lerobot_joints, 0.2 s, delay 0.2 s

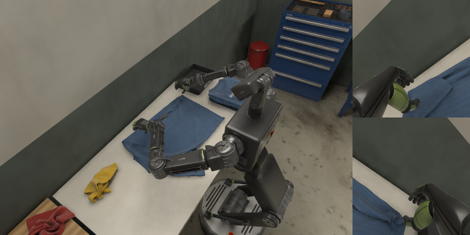R joints 84 46 -105 78 35 -33 71, 678 -284 111, 30 0 -95, 95 0 30, 41, tips 15 18 124, 21 75 125, 4 75 125, -13 76 122, -28 77 109. L joints 70 39 -84 91 21 -55 73, 645 171 124, 34 0 -94, -94 0 -34, 44, tips 15 -17 125, 21 -76 125, 4 -76 125, -13 -77 122, -28 -78 109. Torso joints 436. Base. Camera -187 815 1294, 44 -53 -73, -80 -60 -6
{"right_j1.pos": 83.9, "right_j2.pos": 45.6, "right_j3.pos": -104.6, "right_j4.pos": 78.2, "right_j5.pos": 34.5, "right_j6.pos": -33.4, "right_j7.pos": 70.6, "right_grip.pos": 43, "right_thumb_x.pos": 15.2, "right_thumb_y.pos": 18.4, "right_thumb_z.pos": 124.2, "right_index_x.pos": 21.1, "right_index_y.pos": 74.5, "right_index_z.pos": 125.0, "right_middle_x.pos": 3.8, "right_middle_y.pos": 74.6, "right_middle_z.pos": 124.9, "right_ring_x.pos": -12.7, "right_ring_y.pos": 75.6, "right_ring_z.pos": 121.6, "right_little_x.pos": -27.8, "right_little_y.pos": 77.5, "right_little_z.pos": 109.3, "left_j1.pos": 70.0, "left_j2.pos": 39.2, "left_j3.pos": -83.6, "left_j4.pos": 91.5, "left_j5.pos": 20.6, "left_j6.pos": -55.4, "left_j7.pos": 73.0, "left_grip.pos": 46, "left_thumb_x.pos": 14.7, "left_thumb_y.pos": -17.2, "left_thumb_z.pos": 124.6, "left_index_x.pos": 21.1, "left_index_y.pos": -76.0, "left_index_z.pos": 125.5, "left_middle_x.pos": 3.8, "left_middle_y.pos": -75.9, "left_middle_z.pos": 125.2, "left_ring_x.pos": -12.6, "left_ring_y.pos": -76.6, "left_ring_z.pos": 121.8, "left_little_x.pos": -28.0, "left_little_y.pos": -78.3, "left_little_z.pos": 109.2, "t1.pos": 436.3, "forward.pos": 0.0, "left.pos": 0.0, "turn_left.pos": 0.0}

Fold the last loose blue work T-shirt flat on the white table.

{"right_j1.pos": 82.3, "right_j2.pos": 46.0, "right_j3.pos": -103.2, "right_j4.pos": 79.6, "right_j5.pos": 30.3, "right_j6.pos": -34.2, "right_j7.pos": 73.5, "right_grip.pos": 43, "right_thumb_x.pos": 15.5, "right_thumb_y.pos": 18.7, "right_thumb_z.pos": 124.2, "right_index_x.pos": 21.1, "right_index_y.pos": 75.1, "right_index_z.pos": 125.0, "right_middle_x.pos": 3.8, "right_middle_y.pos": 75.2, "right_middle_z.pos": 124.9, "right_ring_x.pos": -12.7, "right_ring_y.pos": 75.4, "right_ring_z.pos": 121.6, "right_little_x.pos": -27.8, "right_little_y.pos": 77.7, "right_little_z.pos": 109.3, "left_j1.pos": 69.3, "left_j2.pos": 38.4, "left_j3.pos": -83.9, "left_j4.pos": 91.4, "left_j5.pos": 17.9, "left_j6.pos": -56.3, "left_j7.pos": 75.1, "left_grip.pos": 46, "left_thumb_x.pos": 14.9, "left_thumb_y.pos": -17.8, "left_thumb_z.pos": 124.9, "left_index_x.pos": 21.0, "left_index_y.pos": -76.1, "left_index_z.pos": 125.5, "left_middle_x.pos": 3.8, "left_middle_y.pos": -76.0, "left_middle_z.pos": 125.2, "left_ring_x.pos": -12.5, "left_ring_y.pos": -76.7, "left_ring_z.pos": 121.8, "left_little_x.pos": -28.0, "left_little_y.pos": -78.5, "left_little_z.pos": 109.2, "t1.pos": 436.6, "forward.pos": -0.1, "left.pos": 0.0, "turn_left.pos": 0.0}
